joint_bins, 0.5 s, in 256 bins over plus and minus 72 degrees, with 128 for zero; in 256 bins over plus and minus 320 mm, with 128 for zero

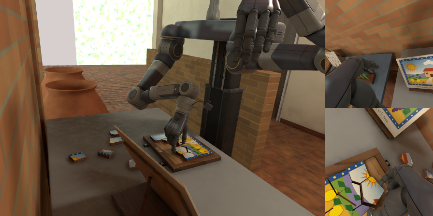R joints -5 38 -86 108 14 -104 80, 253 93 37, -20 -6 -98, 94 27 -21, 37, tips 15 11 124, 14 83 126, 6 44 74, -10 41 65, -21 39 58. L joints 81 103 -43 98 81 -109 44, 402 411 443, 0 0 -100, -87 -50 0, 96, tips 15 12 123, 21 -106 124, 4 -106 125, -13 -107 122, -28 -104 102. Torso joints 582. Base. Camera 829 689 475, -59 -74 -32, -79 61 6

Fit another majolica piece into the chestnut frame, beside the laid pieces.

127 128 128 128 127 127 129 107 128 126 128 128 130 128 128 128 128 128 128 128 128 128 128 128 128 128 128 128 128 128 255 128 128 128 128 128 128 128 128 128 128 128 128 128 128 128 128 128 128 128
